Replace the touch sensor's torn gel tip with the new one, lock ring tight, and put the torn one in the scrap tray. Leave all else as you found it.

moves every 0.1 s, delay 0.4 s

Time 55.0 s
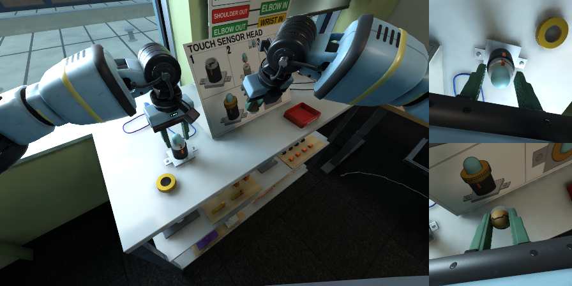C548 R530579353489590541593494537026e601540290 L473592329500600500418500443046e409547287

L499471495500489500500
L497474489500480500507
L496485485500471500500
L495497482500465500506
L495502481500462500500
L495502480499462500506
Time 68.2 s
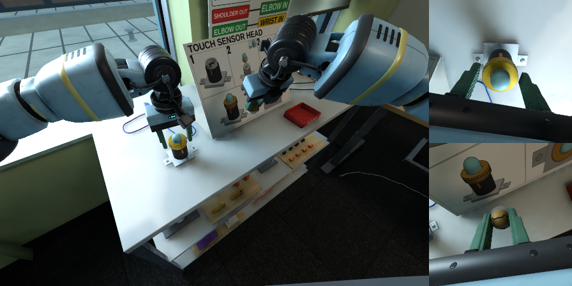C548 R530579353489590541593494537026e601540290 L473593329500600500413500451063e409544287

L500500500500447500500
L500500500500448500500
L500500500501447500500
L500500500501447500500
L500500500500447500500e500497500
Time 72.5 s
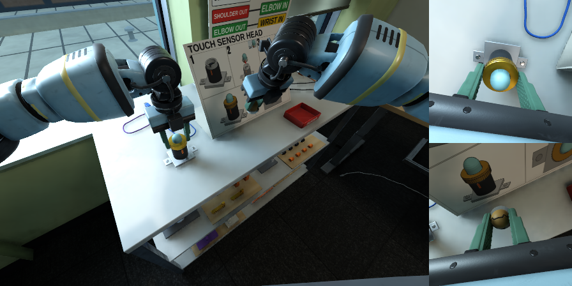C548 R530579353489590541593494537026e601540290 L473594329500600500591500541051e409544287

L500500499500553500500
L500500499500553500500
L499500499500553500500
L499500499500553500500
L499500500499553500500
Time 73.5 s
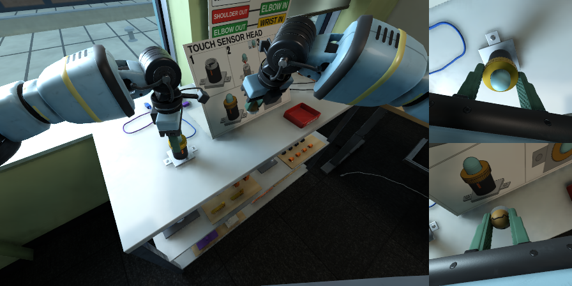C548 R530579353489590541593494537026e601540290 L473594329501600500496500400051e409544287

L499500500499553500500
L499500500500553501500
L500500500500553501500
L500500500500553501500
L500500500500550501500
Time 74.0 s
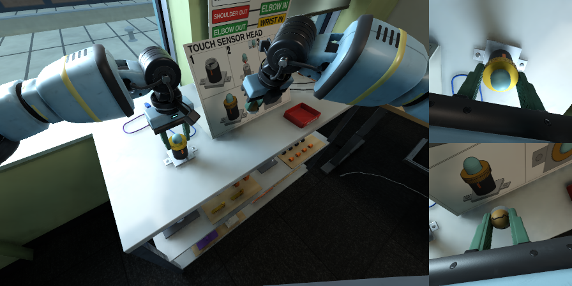C548 R530579353489590541593494537026e601540290 L473594329501600500413501450051e409544287

L500500500500533501500
L500500500500516500514
L500500500500506500512
hold
hold
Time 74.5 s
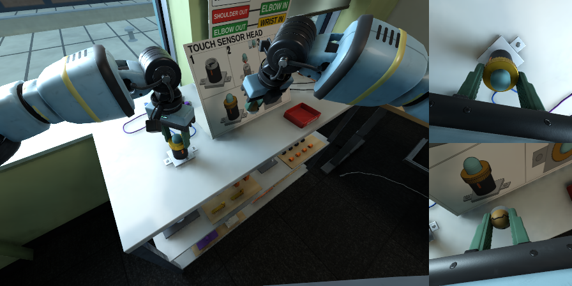C548 R530579353489590541593494537026e601540290 L473594329500600500409500542051e409544287

L500500500500497501500
L500500500500483500500
L500500500500468500500e498497499
L500500500500456500500
L500500500500450500500
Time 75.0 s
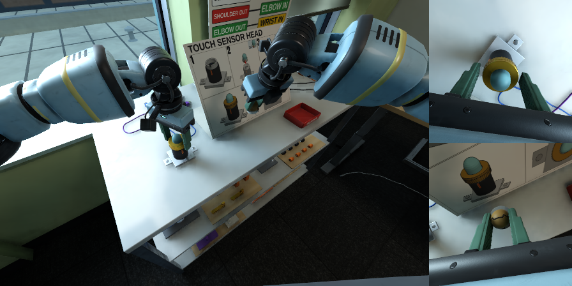C548 R530579353489590541593494537026e601540290 L473594329500600500413500550063e409545287

L500500500500448500500
L500500500500447500500
L500500500501447500500
L500500500501447501500e500497500
L500500500500447500500
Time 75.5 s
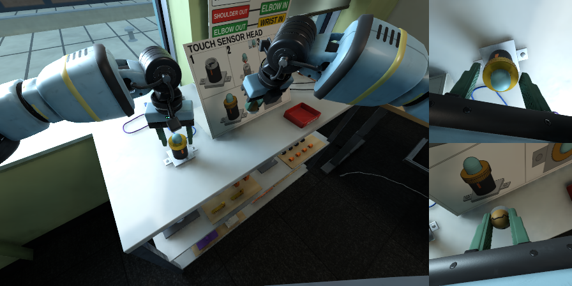C548 R530579353489590541593494537026e601540290 L473594329500600500402500479063e409544287

L500500500500447500500
L499500500500447500500
L500500500500447500500
L500500500501447500500
L500500500501447500500e500497500
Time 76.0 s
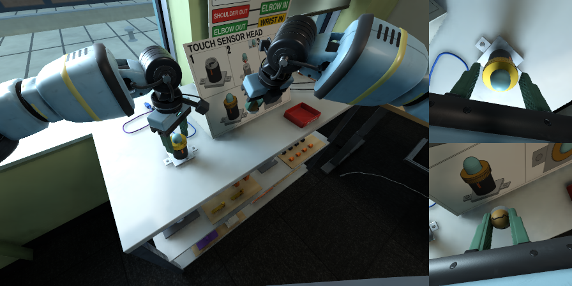C548 R530579353489590541593494537026e601540290 L473593329500600500466500406063e409543287

L500500500500447500500
L500500500500447500500
L500500500500448500500
L500500500500448500500
L500500500500447500500
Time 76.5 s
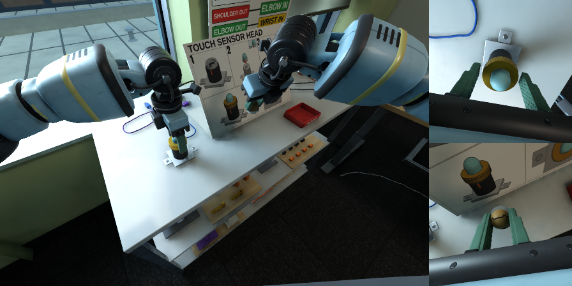C548 R530579353489590542593494537026e601540290 L473594329500600500563500422063e409544287

L500500500501447500500
L500500500501447500500e501497501
L500500500500447500500
L500500500500447500500
L500500500500447500500
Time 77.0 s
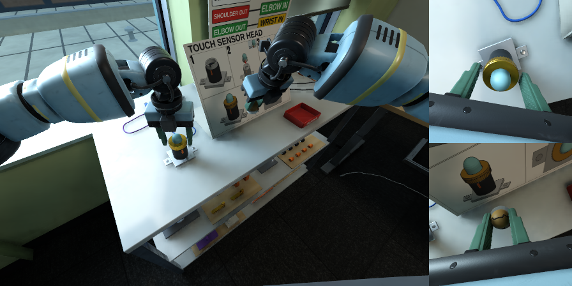C548 R530579353489590541593494537026e601540290 L473594329500600500599500512063e409544287

L500500500500447500500
L500500500500451500500
L500500500500466500500e500497500
L500500500500484500500
L500500500500494500500
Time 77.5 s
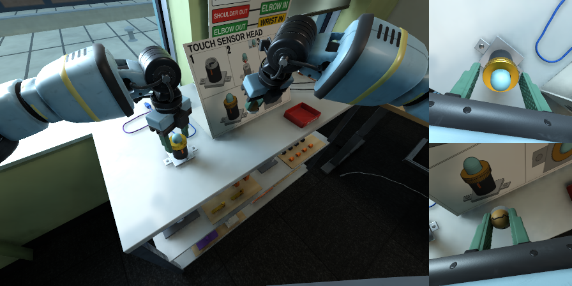C548 R530579353489590541593494537026e601540290 L473594329500600500542500591063e409544287

hold
hold
L500500500500501500460
L500500500500501500460
L500500500500500500460
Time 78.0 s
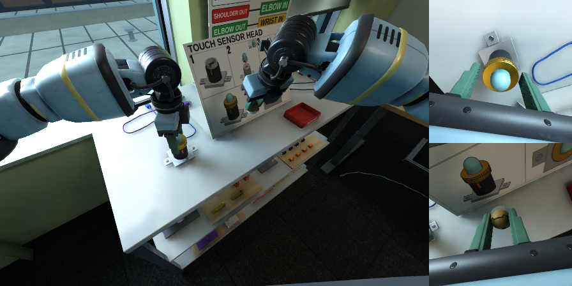C548 R530579353489590541593494537026e601540290 L473594329500600500500500600063e409543287

L500500500500500500490
L500500500500500500490
L500500500500500500490
hold
hold
hold
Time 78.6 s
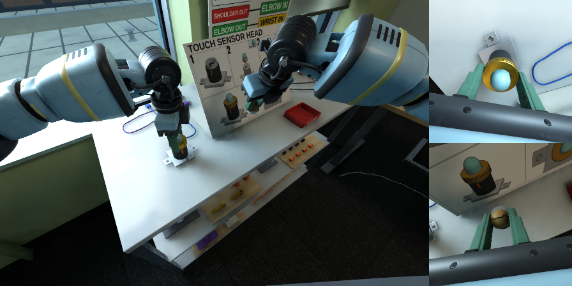C548 R530579353489590541593494537026e601540290 L473594329500600500500500600051e409543287

hold
L500500500500517500500
L500500500500534500500
L500500500500544500500
L500500500500550500500
L500500500499553500500
L500500499499553500500
L500500499500553500500
L500500499500553501500
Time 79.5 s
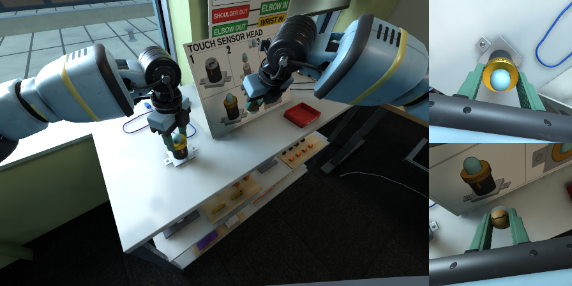C548 R530579353489590541593494537026e601540290 L473594329500600500551500586051e409543287

L500500499500553500500
L500500499500553500500e500497500
L500500499500553501500
L500500499500552501500
L500500499500553501500
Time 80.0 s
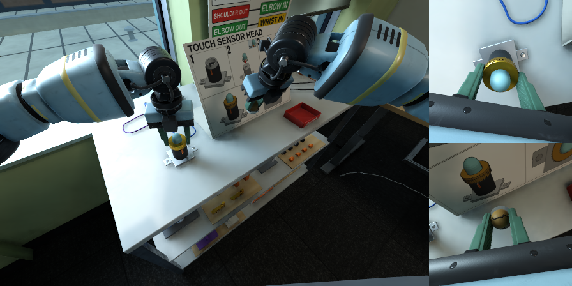C548 R530579353489590541593494537026e601540290 L473594329501600500600499501051e409544287

L499500499500553501500
L499500499500553501500
L499500500500553500500
L499500500500553500500
L499500500500553500500
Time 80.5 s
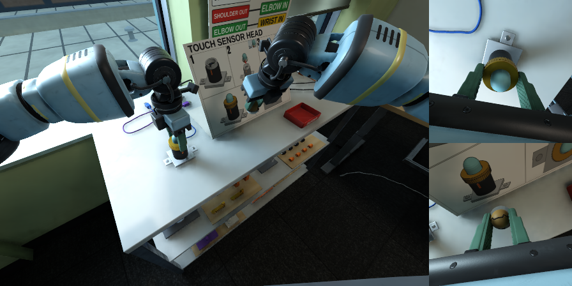C548 R530579353489590541593494537026e601540290 L473594329501600500554500416051e409544287

L499500500500553501500
L499500500500553501500
L499500500500553500500
L499500500499553500500e500496500
L500500500499553500500
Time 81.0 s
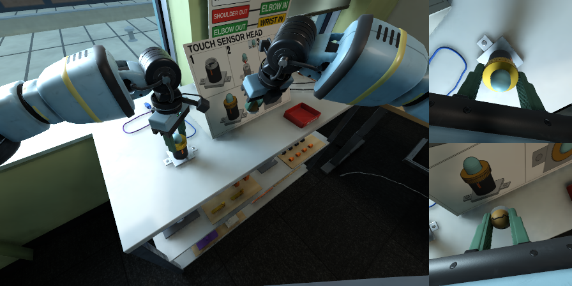C548 R530579353489590541593494537026e601540290 L473594329501600500457500410051e409544287

L500500500500553501500
L500500500500553500500
L500500500500550500500
L500500500500534500500
L500500500500516500515
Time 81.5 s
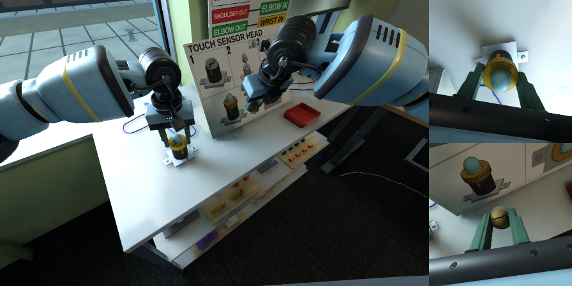C548 R530579353489590542593494537026e601540290 L473594329501600500401501489051e409544287

L500499500500506500511
hold
L500500500
L500500500500497500500
L500500500500483501500
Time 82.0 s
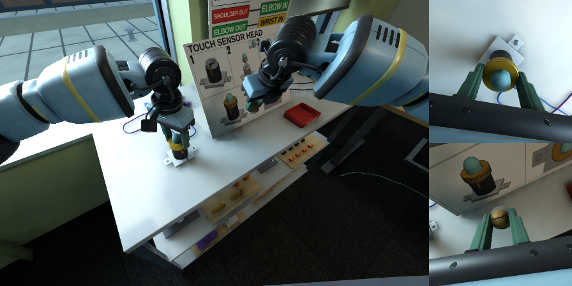C548 R530579353489590541593494537026e601540290 L473594329500600500413500550058e409544287

L500500500500467501500
L500500500500456500500
L500500500500450500500
L500500500500448500500e498498499
L500500500501448500500
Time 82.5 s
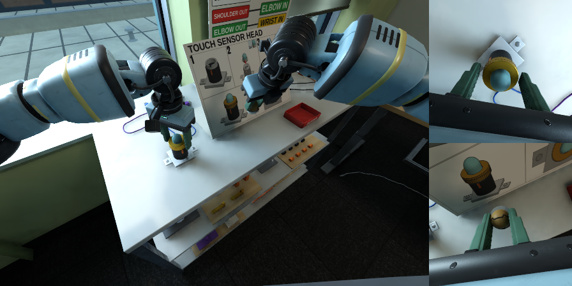C548 R530579353489590541593494537026e601540290 L473594329500600500406500534062e409544287

L499500500501447500500
L500500500500447500500
L500500500500447500500
L500500500500447500500
L500500500501447500500e498498499
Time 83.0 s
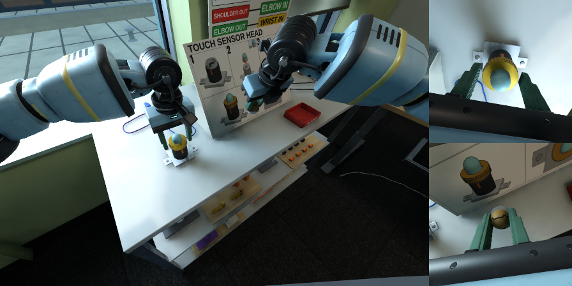C548 R530579353489590541593494537026e601540290 L473594329500600500418500442062e409544287

L500500500501447500500
L500500500500447500500
L500500500500447500500
L500500500500447500500
L500500500500447500500e500498500
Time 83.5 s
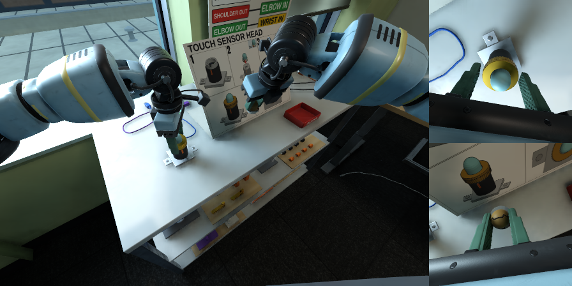C548 R530579353489590541593494537026e601540290 L473594329500600500506500400062e409544287

L500500500500447500500
L500500500501447500500
L500501500501447500500
L500500500500447500500
L500500500500447500500
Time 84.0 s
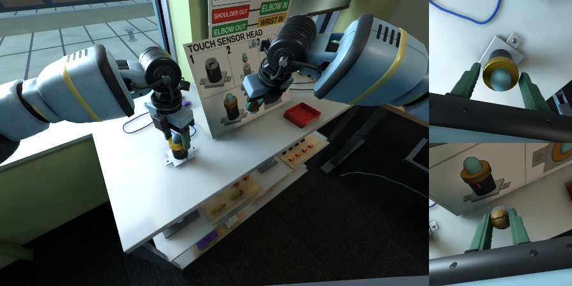C548 R530579353489590542593494537026e601540290 L473594329500600500588500453062e409544287

L500500500500447500500e500497500
L500500500500447500500
L500500500500448500500
L501500500500447500500
L500500500500450500500
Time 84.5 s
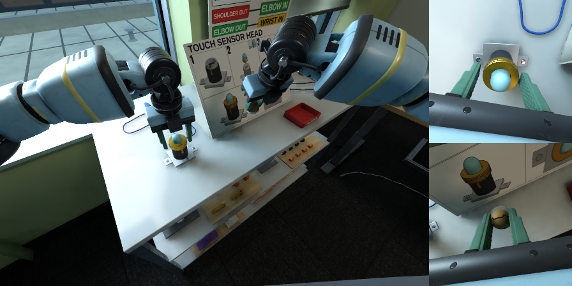C548 R530579353489590541593494537026e601540290 L473594329500600500586500550062e409544287

L500500500500466500500
L500500500500484500500
L500500500500495500500
L500500500500499500500
hold
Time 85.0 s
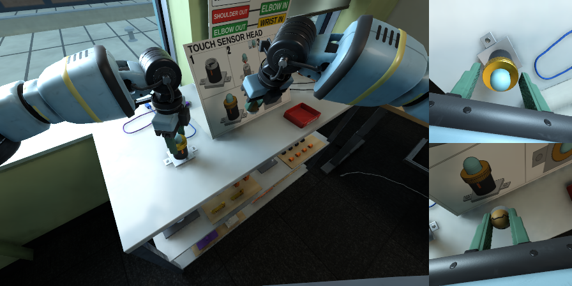C548 R530579353489590541593494537026e601540290 L473594329500600500509500600062e409544287

L500500499500500500460
L500500499500500500460
L500500500500500500460
L500500500499500500490
L500500500499500500490
L500500500500500500490
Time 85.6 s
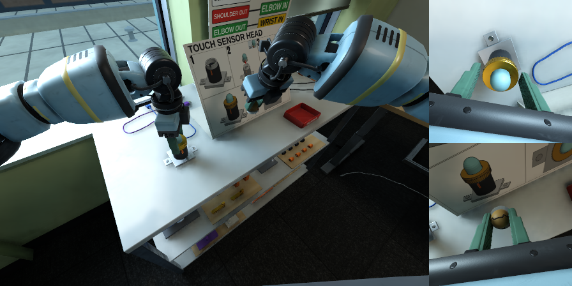C548 R530579353489590541593494537026e601540290 L473594329500600500500500600058e409544287

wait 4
L500500500500517500500
L500500500500535500500
L500500500499545500500
L500500500499550500500e500496500
L500500500500552501500
L500500500500552501500
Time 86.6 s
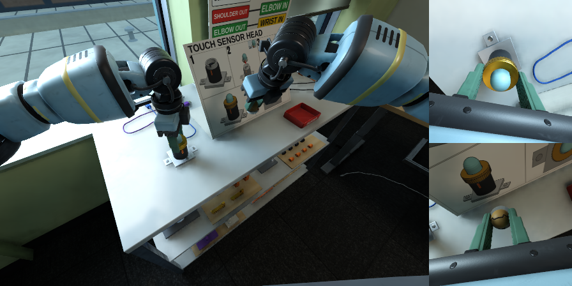C548 R530579353489590541593494537026e601540290 L473594329500600500510500599052e409544287

L500500500500553500500
L500500500499553500500
L500500500499553501500
L500500500500553500500
L500500500500553500500
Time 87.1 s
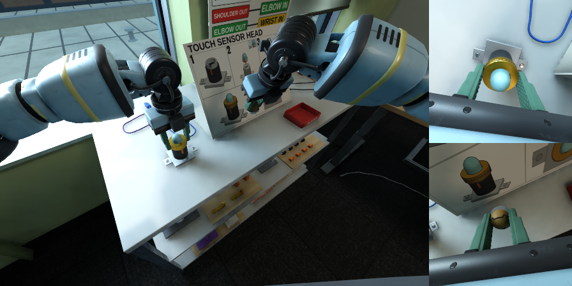C548 R530579353489590541593494537026e601540290 L473594329500600500586499550052e409544287

L500500500500553500500
L500500500500553500500
L500500500500554500500
L500500500500554500500
L500500500500553500500e500497500
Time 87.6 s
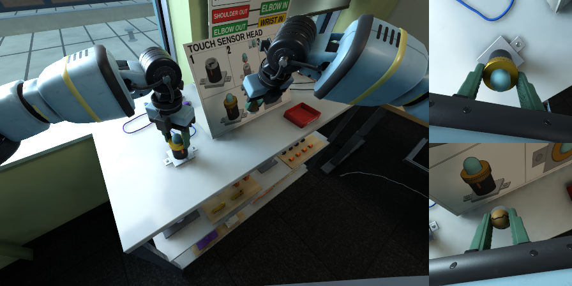C548 R530579353489590541593494537026e601540290 L473594329500600500588500453051e409544287

L500500500500553500500
L500500500500553500500
L500500500499553500500
L500500500499552500500
L500500500499552500500
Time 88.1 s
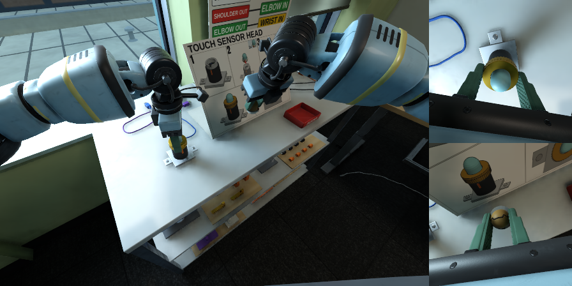C548 R530579353489590541593494537026e601540290 L473594329500600500506500400051e409544287

L500500500500553500500
L500500500500554500500
L500500500500553500500
L500500500500554500500
L500500499500552501500
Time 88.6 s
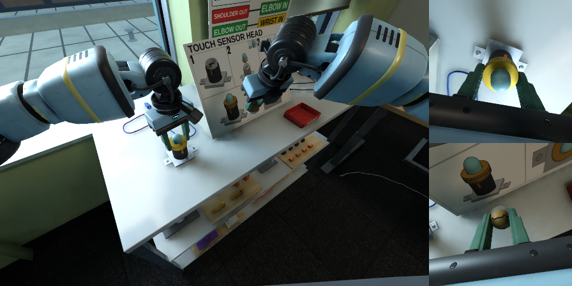C548 R530579353489590541593494537026e601540290 L473594329500600500419500442051e409544287

L500500499500536501500
L500500499499519501500
L500500500500509500490
L500500500500504500490
L500500500500503500490
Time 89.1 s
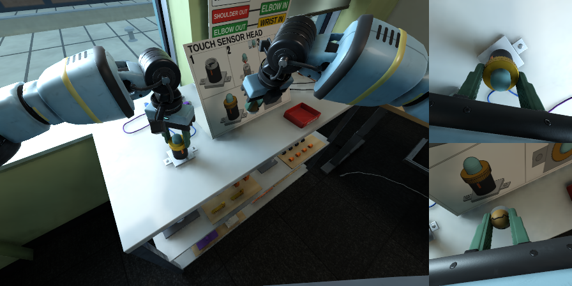C548 R530579353489590541593494537026e601540290 L473594329501600500406500534051e409545287

Le500496500
hold
hold
hold
L500500500500502500520
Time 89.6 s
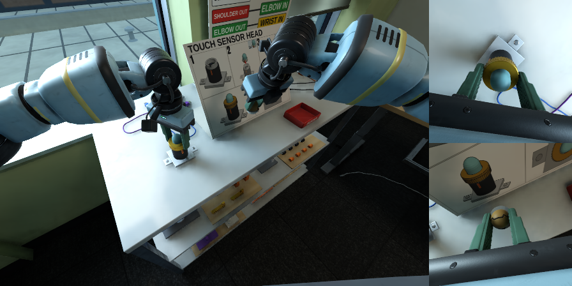C548 R530579353489590541593494537026e601540290 L473594329500600500413500549052e409545287

hold
hold
hold
hold
hold
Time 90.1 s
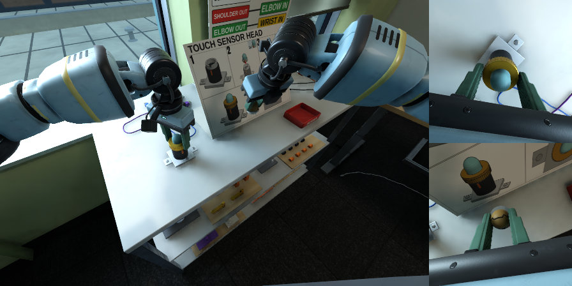C548 R530579353489590541593494537026e601540290 L473594329500600500413500549062e409544287

R510499504500503500500 L500489500
R523499510499506501500 L499476499500500500504
R535498515499509501500 L499467496501500500500
R542498517499511501500 L498465490503500500505
R545498519499512501500 L493471477506500498500
R546500519500512501500 L489480465510500497505
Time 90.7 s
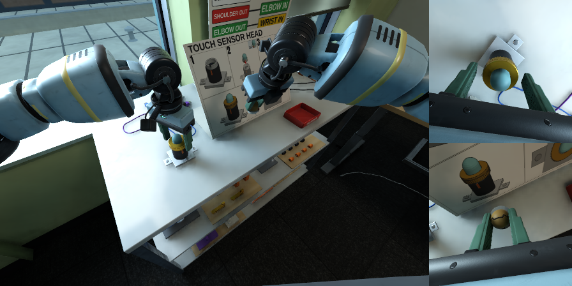C548 R531579353490590542593494536026e602540290 L473593329501600500414500550072e409543287

R546502519500512501500 L487486459512500497500
R546504520500513501500 L488488456512500496505
R547506520500513502500 L488490457511500496500e469494478
R545508519500512501500 L489491461510500497500e474493480
R540511517501511501500 L491493470508500497500e482496484
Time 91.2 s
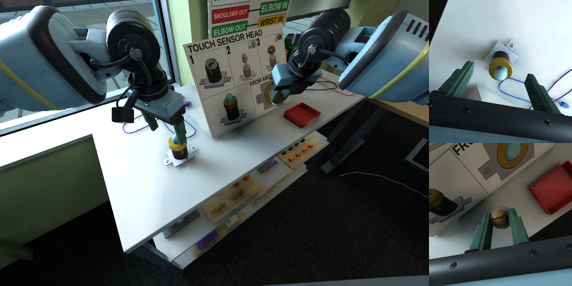C548 R554579363496591541599497516026e609540286 L470577319503599510414497550083e400536283

R531514514501509501500 L494496480505500498500e488497489
R519517509500505500500 L497498489502500499500
R507517504 L499499497500500500505
R502511500
R500504499 L500501500500500500497
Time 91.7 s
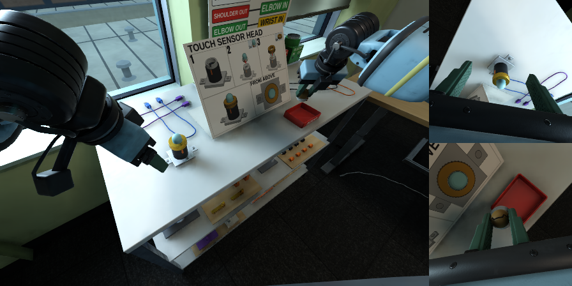C548 R579582374503591541600500493026e612542284 L464571298509595531413492549088e384533272

hold
L500500500
hold
hold
R504508501
